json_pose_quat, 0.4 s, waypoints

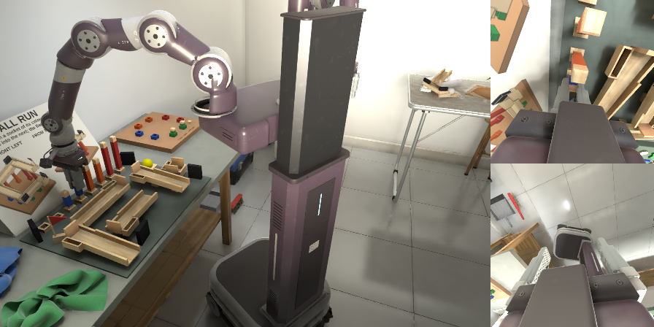R 88 -434 221, 0 0 -100, -93 -35 0, 94. L 328 548 70, 0 1 -100, -87 -50 0, 15. Base. Camera -701 685 690, 67 -53 -52, -63 -78 0
{"right": {"position": [0.088, -0.434, 0.221], "rotation": [0.000, -0.823, 0.568, 0.002], "gripper": 0.094}, "left": {"position": [0.328, 0.548, 0.070], "rotation": [0.002, -0.865, 0.501, 0.001], "gripper": 0.015}, "base": [0.000, 0.000, 0.000]}

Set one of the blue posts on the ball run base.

{"left": {"position": [0.341, 0.525, 0.178], "rotation": [0.001, -0.865, 0.502, 0.001], "gripper": 0.000}}
